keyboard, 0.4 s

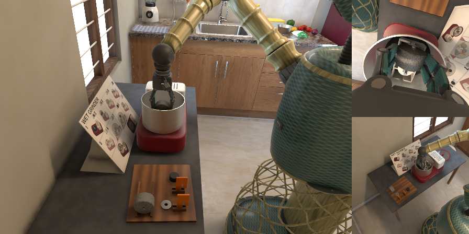R -33 569 938, 1 100 0, -100 1 3, 68. Base. Camera 803, 3 56 83, 100 -5 0

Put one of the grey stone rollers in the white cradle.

> f13 x10
